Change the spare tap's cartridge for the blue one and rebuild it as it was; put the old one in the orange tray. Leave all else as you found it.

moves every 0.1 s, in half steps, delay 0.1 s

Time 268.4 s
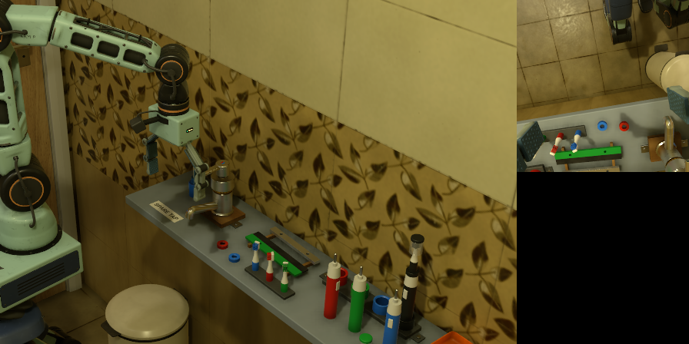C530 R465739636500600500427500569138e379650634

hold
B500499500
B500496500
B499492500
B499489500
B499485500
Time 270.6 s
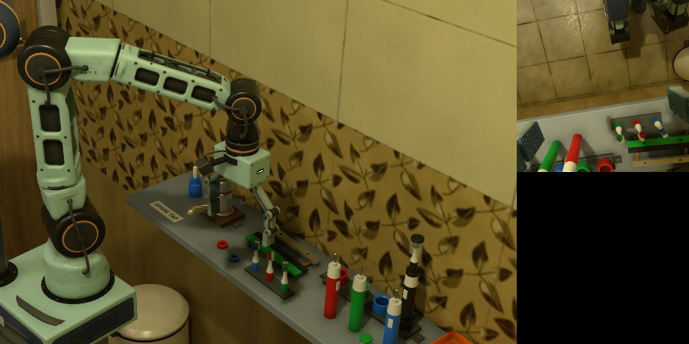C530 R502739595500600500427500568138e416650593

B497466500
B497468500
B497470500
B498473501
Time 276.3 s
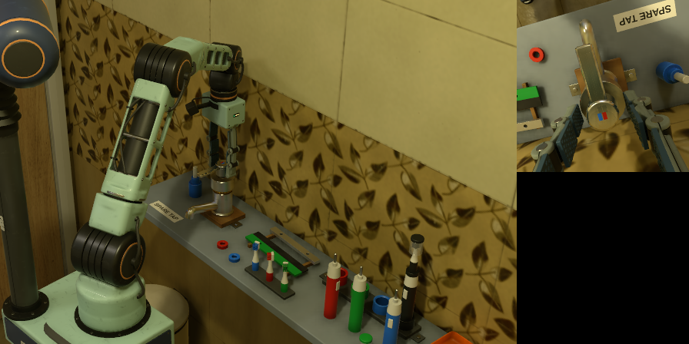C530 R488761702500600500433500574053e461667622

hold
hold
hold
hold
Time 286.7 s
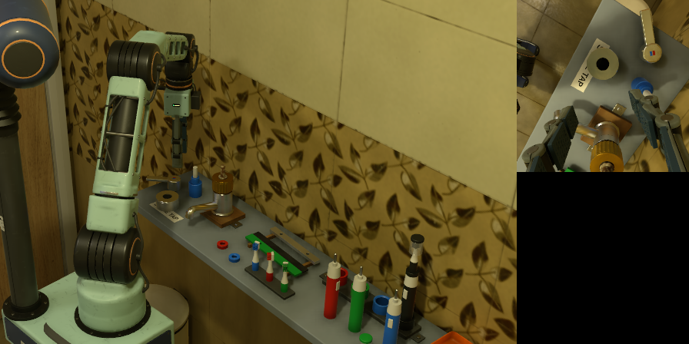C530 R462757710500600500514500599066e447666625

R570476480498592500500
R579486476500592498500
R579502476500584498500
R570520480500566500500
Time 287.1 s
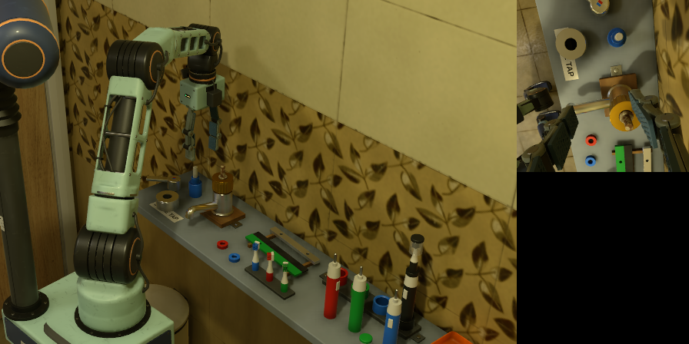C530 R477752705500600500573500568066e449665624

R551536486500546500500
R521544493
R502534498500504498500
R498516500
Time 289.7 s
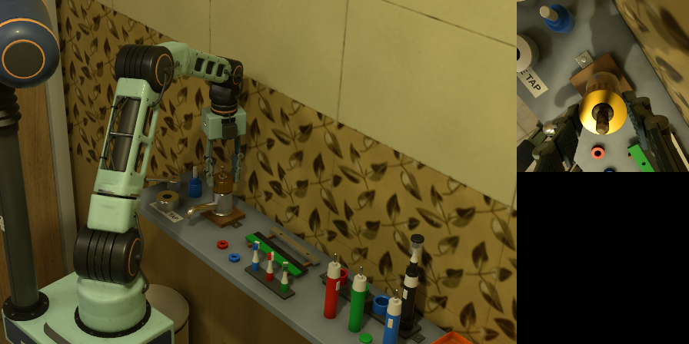C530 R488770703500600500592500539051e452669629

R498500498500442500500
R500500498500406500500
R500500498500386500500
R500500498500378500500
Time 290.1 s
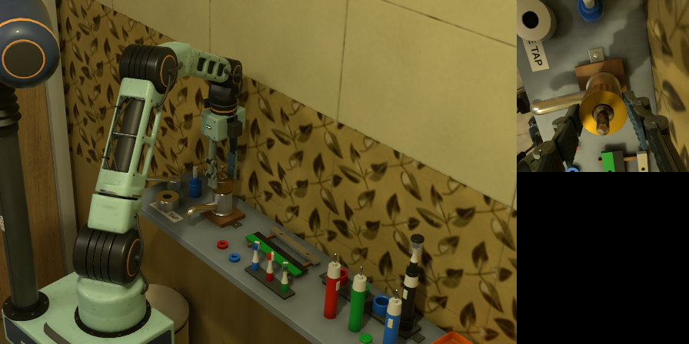C530 R488770703500600500561500579050e454669628

R500500498500380502500
R500500500500378502500
R498500500500382502500
R498498500500382502500
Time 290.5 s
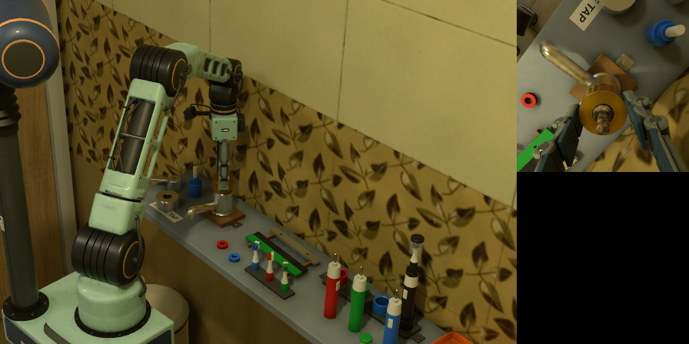C530 R488770702500600500476500597050e459668626

R498498500500380502500e532502487
R498498502502378502500
R498498502502382502500
R498498502502378502500
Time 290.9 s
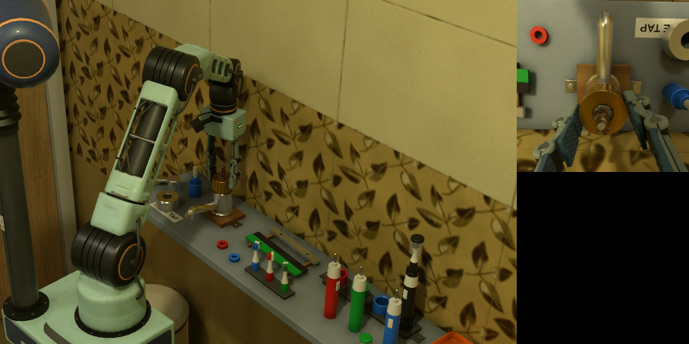C530 R488770702501600499409501542050e465669624

R496498503502380502500
R496498503502380502500
R496496503503382504500
R496496503501380504500
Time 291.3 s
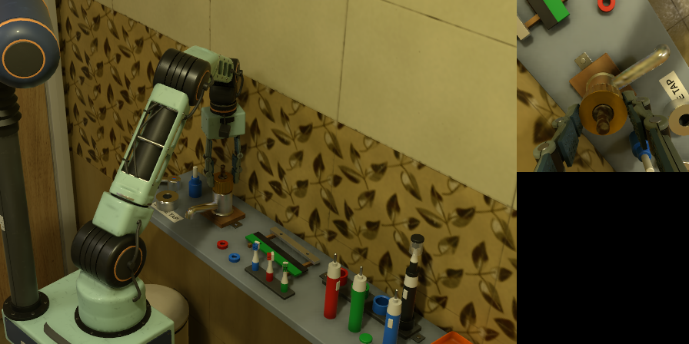C530 R488770702501600500410501456050e470670622

R494496503500378502500
R494496503500384502500
R494496503501402504500
R494496503501426504500
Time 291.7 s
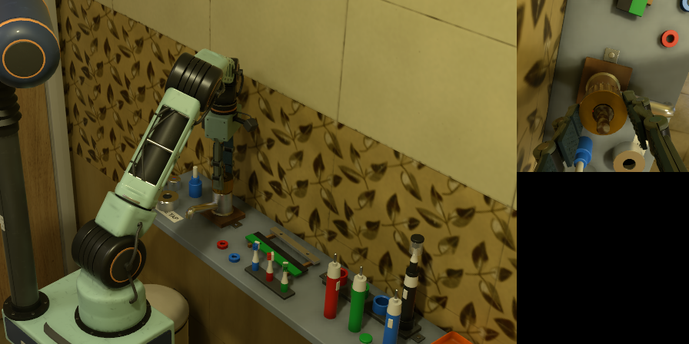C530 R488770702501600500475500403050e476671620

R494496503500458502500
hold
hold
R496496501500502502515
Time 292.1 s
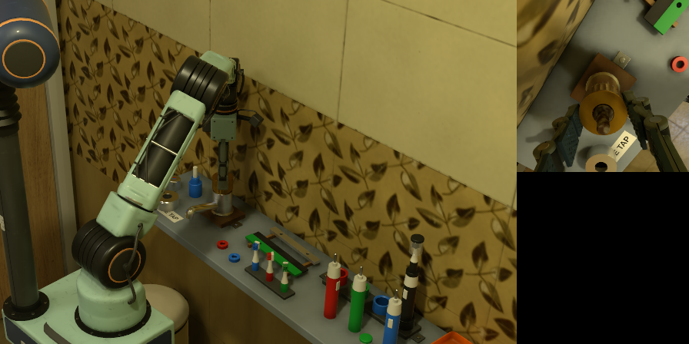C530 R488770702501600500502500400050e479673619

R496496501500504502500
R498496500500510500500
R502502498500522500500
R502502498500558500500
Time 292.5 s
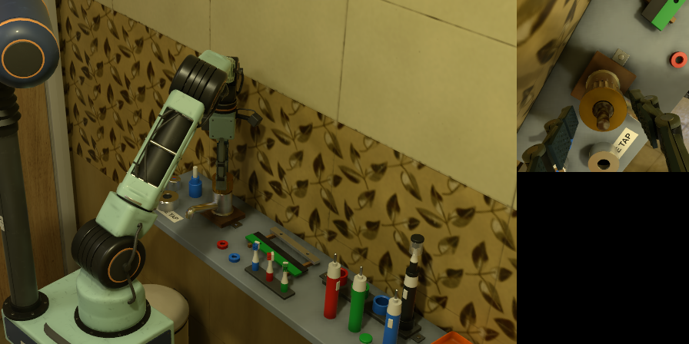C530 R488770702500600500496500400066e478672619

R500500500500594500500
R500500500498612500500
R500502500498616500500
R500502500500618500500
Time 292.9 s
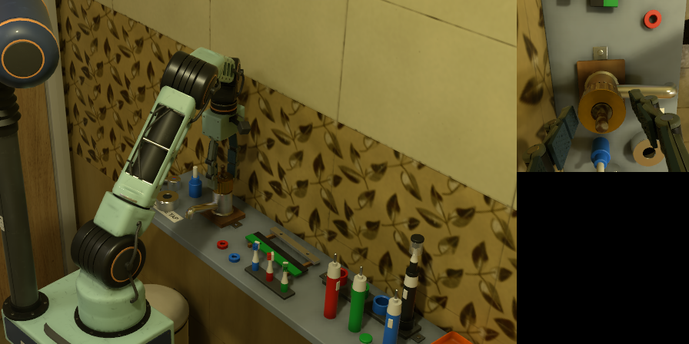C530 R488770702500600500433500425066e474671620

R500500500500620500500
R502498500498620500500
R500500500498618500500
R500500500498618500500
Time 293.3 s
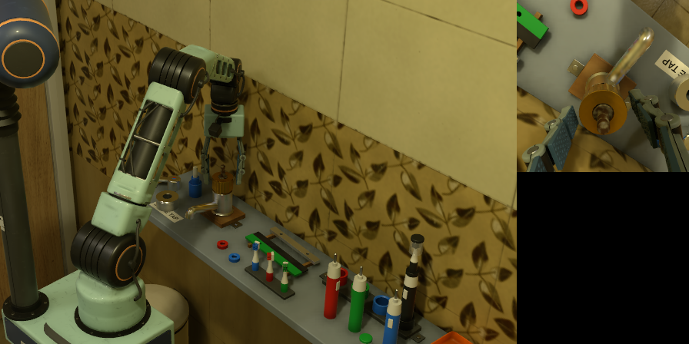C530 R488770702500600500400500507066e468669622

R500500500500618498500
R500500500500620498500e481498507
R500500498498618500500
R502502498498618500500
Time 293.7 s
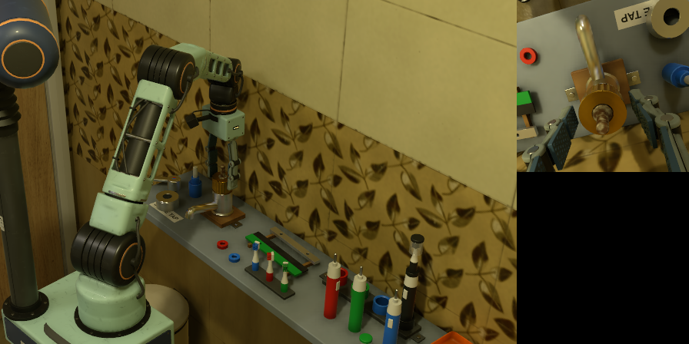C530 R488770702500600500442500581066e463668624

R500502500500620500500
R500500500500620498500
R502500500498618500500
R500502500498620500500
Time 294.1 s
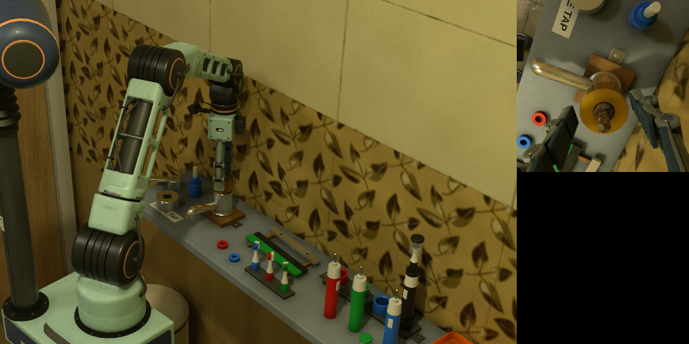C530 R488770702500600500528500596066e458668626

R500502500500614498500
R500500500500594498500
R500498500500570500472
R500500500500540500500
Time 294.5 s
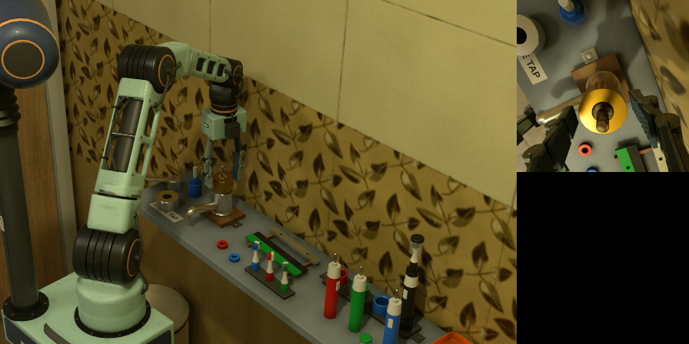C530 R488770702500600500587500549066e453669628

hold
R500500500500494500500
R500500500500478500500
R500500500500442500500
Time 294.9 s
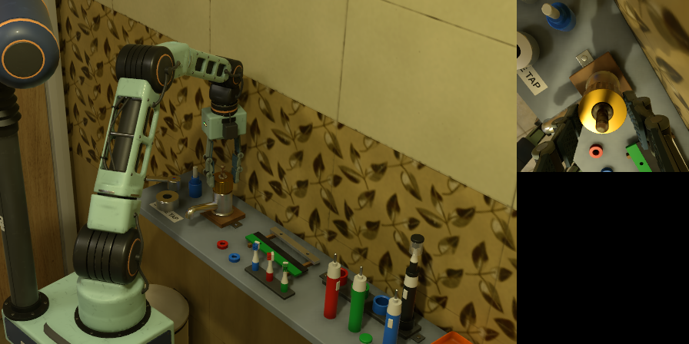C530 R488770702500600500590500543052e452669628

R500500500500406500500
R500500500500388500500
R498500500500384502500
R498500498500380502500
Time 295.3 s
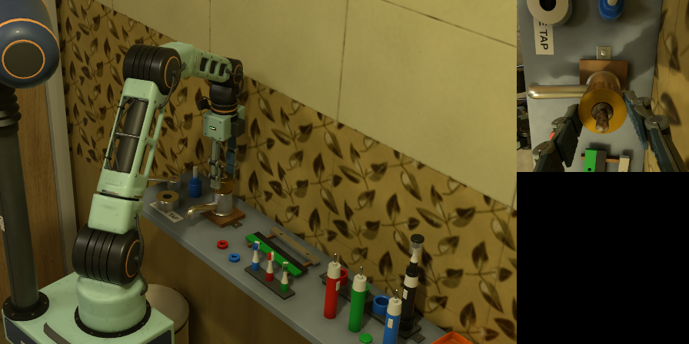C530 R488770702500600500543500590052e456669627

R498500498500378502500
R498500498500380502500
R498500498502380502500
R497500496502380502500
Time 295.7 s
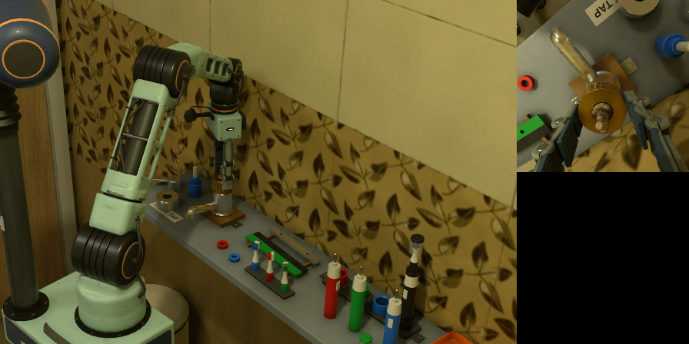C530 R488770703501600500456501590052e461669625

R497500496500378502500
R497500496500380502500
R497500496500382502500
R497500496500380502500
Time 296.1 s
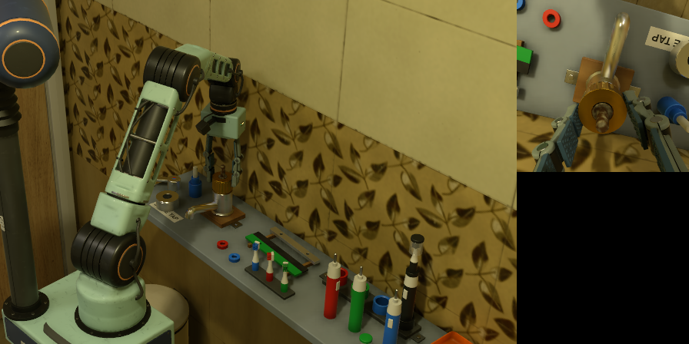C530 R488770703501600500402501521052e466669623

R499500496500380502500
R499500496500380502500
R499500496498380502500e537510491
R500500498498380502500
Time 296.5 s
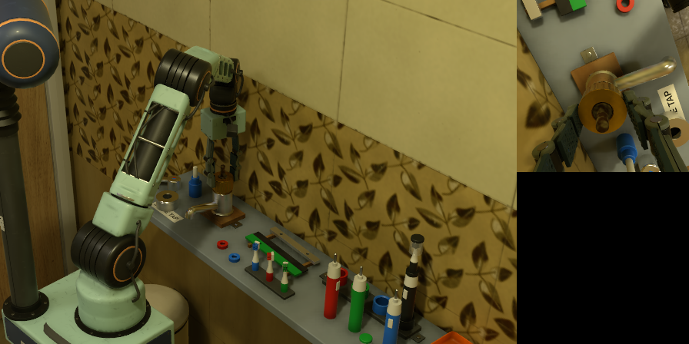C530 R488770703501600501423501437052e471670621

R500500498500384502500
R500500498500404502500
R500500498500424500500
R500500500500460500500
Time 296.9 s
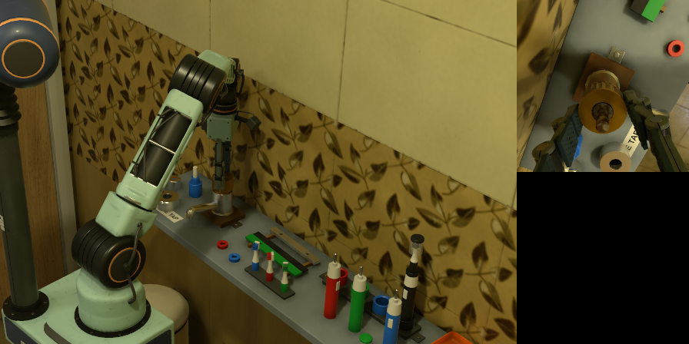C530 R488770702500600500490500401052e478672619

R500500500500486500500
hold
hold
R502498500500502500514
R502496500500504500500
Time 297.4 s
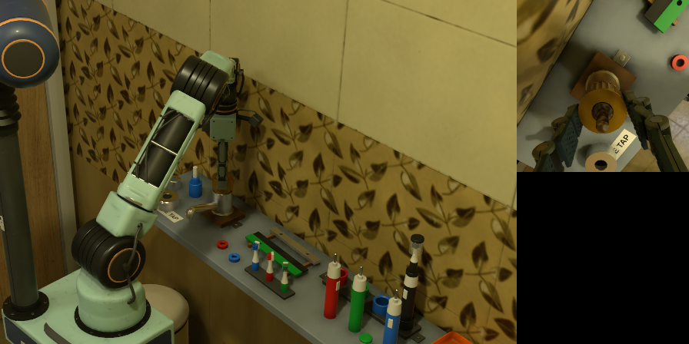C530 R488770702500600500502500400052e479672619

R500496500500510500500
R500496500500522500500
R500496500498556500500
R502496500498592500500
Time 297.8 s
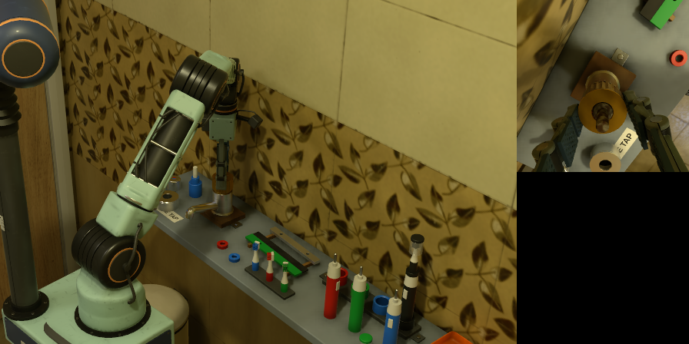C530 R488770702500600500493500400052e478672619

R500500500498612500500
R500502500500620500500
R500502500500620500500
R500500498498620500500
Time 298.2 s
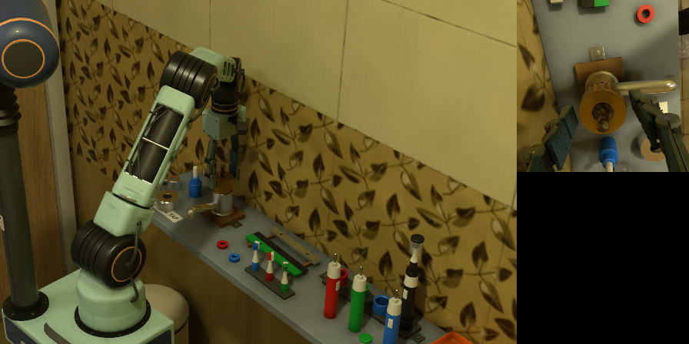C530 R488770702500600500425500434066e473670621

R500500500498620500500
R500500500498618498500
R500500500498618498500
R500500500498620500500
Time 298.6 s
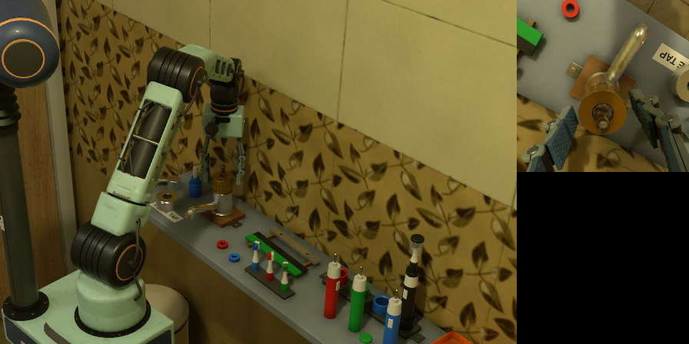C530 R488770702500600500404500528066e465669623

R500500500500620500500
R500500500500618500500
R500500500500620500500
R502502500498618500500e483500509
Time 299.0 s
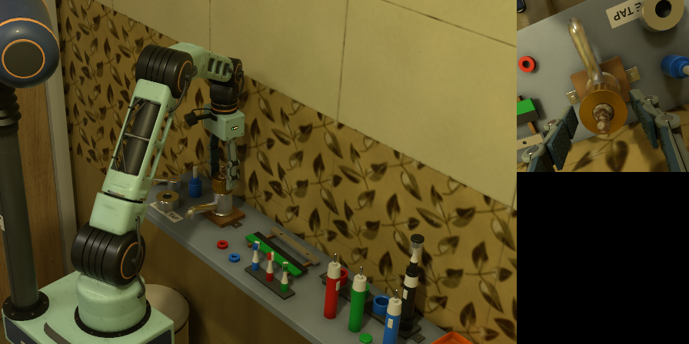C530 R488769702500600500462500592066e460668625

R500502498498618500500
R500502500498618498500
R500500500498620498500
R500500500500616500500
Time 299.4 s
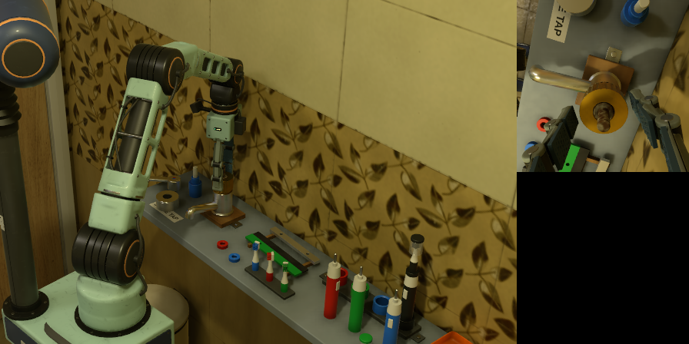C530 R488770702500600500548500588066e455668627

R500500500500596500500
R500500500500570500472
R500500500500538500500
hold
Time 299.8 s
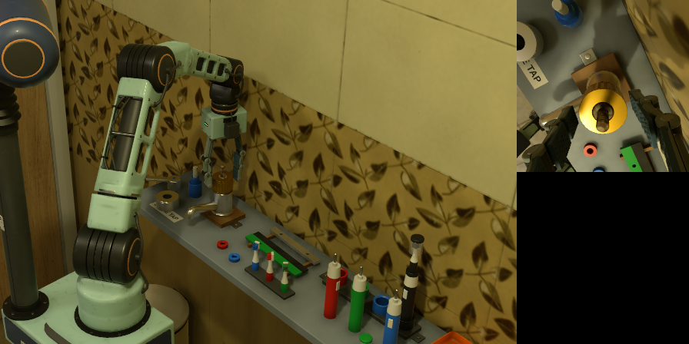C530 R488770702500600500590500544064e453668628

R500500500500494498500
R500500500500478500500
R500500500500444500500
R500500500500408500500
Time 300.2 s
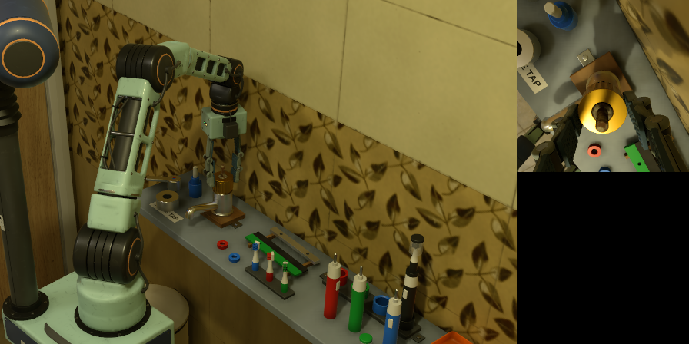C530 R488770702500600500589500546052e453668628

R500500500500386500500
R498500500502382500500
R498500498502380502500
R498500498502378502500
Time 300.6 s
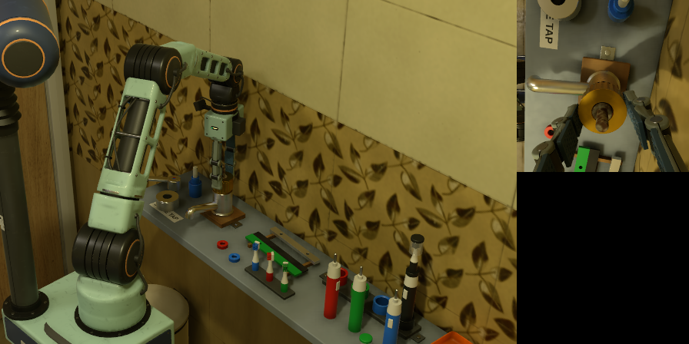C530 R488770702500600500521500598052e458668626

R498500498502380502500
R498500498502380502500
R498500498502382502500
R497500496502380502500
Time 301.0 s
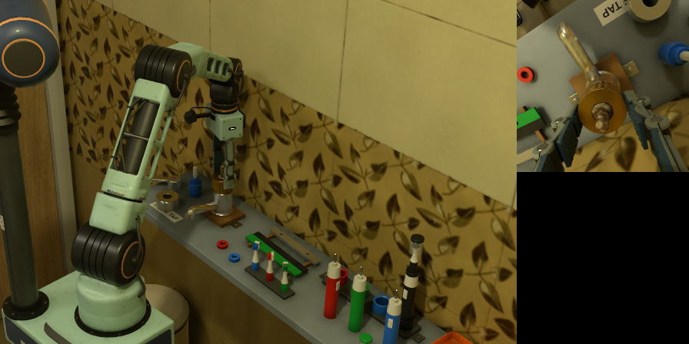C530 R488770703501600500446501584052e462668625

R497500496500382502500
R497500496500380502500
R497500496500378502500e536508487
R499500496500380502500
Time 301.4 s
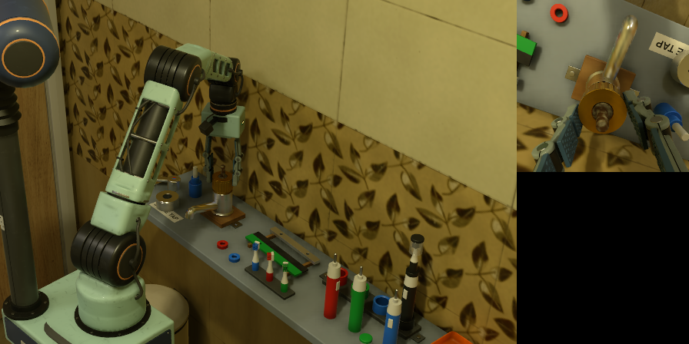C530 R488770703501600500400501510052e467669623

R499500496500378502500
R499500496498380502500
R500500498498382502500
R500500498500384502500
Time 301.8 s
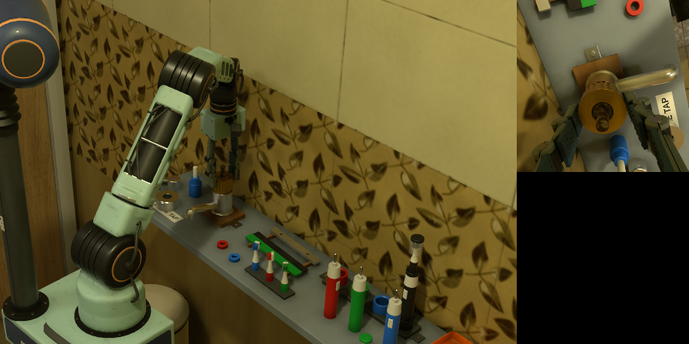C530 R488770702501600500430501428052e474670620

R500500498500402502500
R500500498500424500500
R500500500500460500500
hold
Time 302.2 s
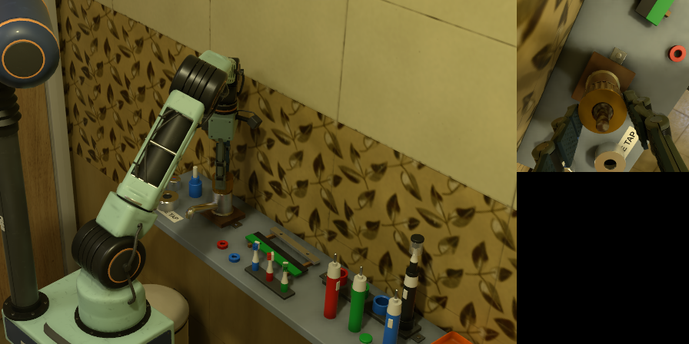C530 R488770702500600500496500400052e479672619

R500500500500498500500
hold
R500500500500500500514
R500498500
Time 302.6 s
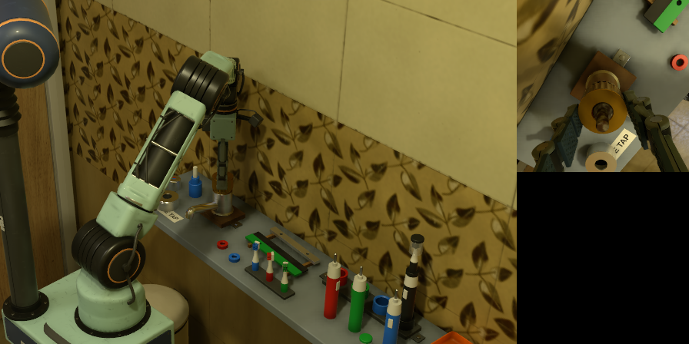C530 R488770702500600500502500400052e479673619

R500496500500504500500
R500496500500510500500
R500498500500522500500
R500500500498556500500
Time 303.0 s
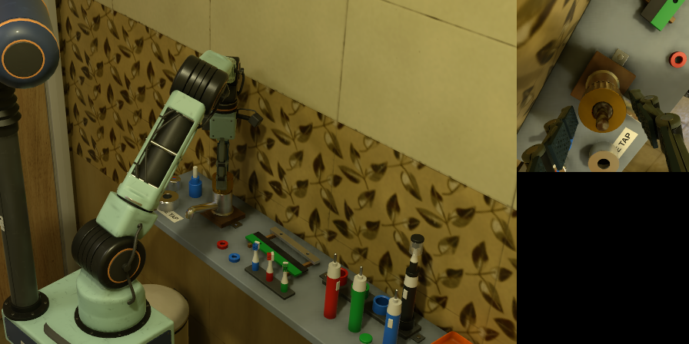C530 R488769702500600500496500400066e479672619

R500502500498592500500
R500500500498612500500
R500500500500618500500
R500500500500620498500
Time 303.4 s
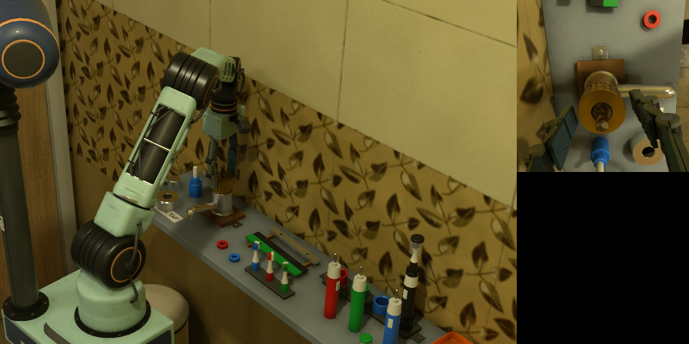C530 R488769702500600500433499426066e474671620

R500500500498620498500
R500500500498618500500
R502502500498618500500
R502500500500620500500
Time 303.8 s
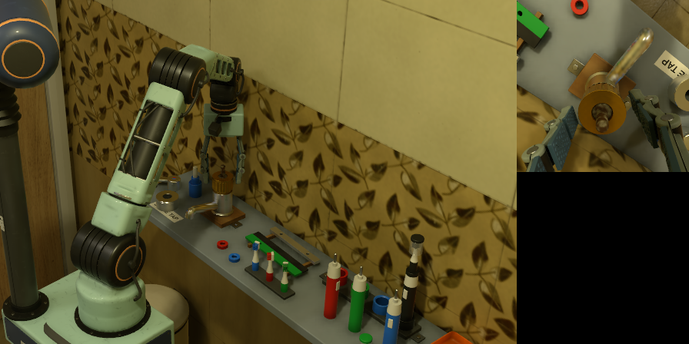C530 R488769702500600500400500505066e468669622

R500500500500620500500
R500500498500620500500
R500502500498620500500
R500500500498622500500
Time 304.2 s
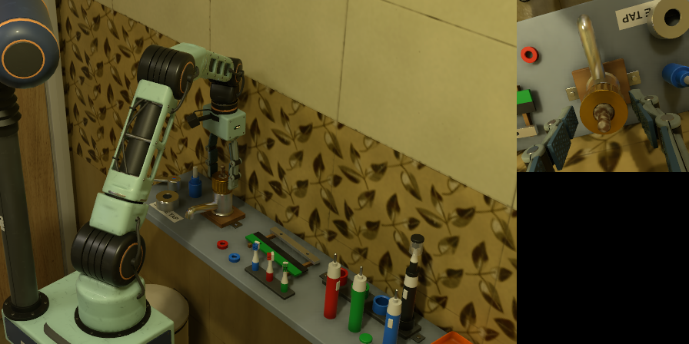C530 R488769702500600500442500582066e463668624

R500500500498618498500
R500500500498618498500
R500502500500620500500
R500502500500622500500e483500507
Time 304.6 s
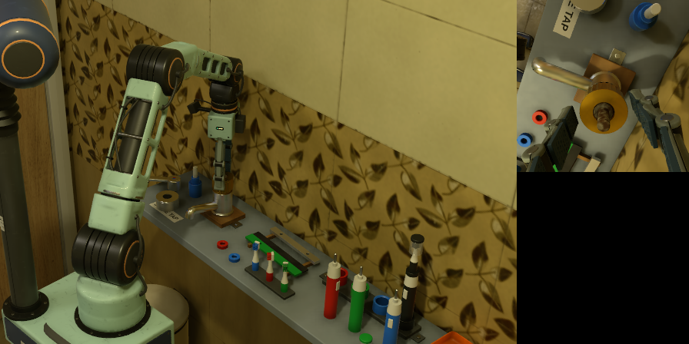C530 R488769702500600500537500593066e456668627

R500500500500618498500
R502500500498594498500
R500500500498568500472
R500500500500540500500
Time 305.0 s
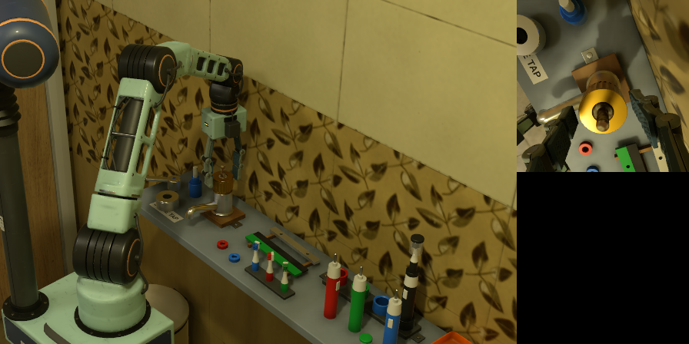C530 R488769702500600500587500549066e453669628

hold
R500500500500494500500
R500500500500478500500
R500500500500442500500
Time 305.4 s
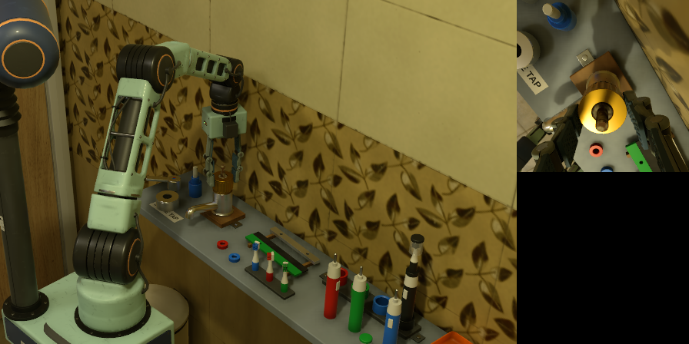C530 R488769702500600500589500545052e453669628

R500500500502406500500
R500500500502388500500
R498500500502384502500
R498500498502380502500
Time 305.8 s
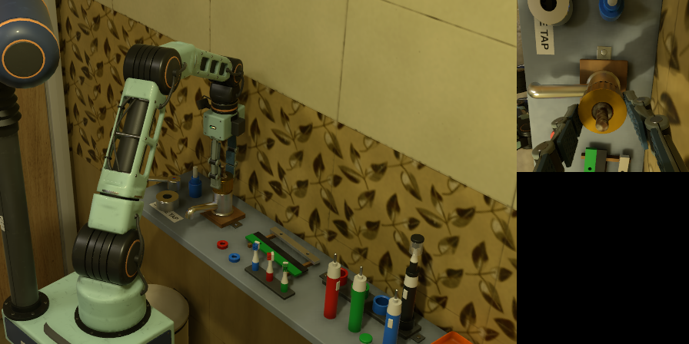C530 R488769702500600500543500590052e456668627

R498500498502380502500
R498500498502378500500
R498500498502378502500
R498500498502378502500
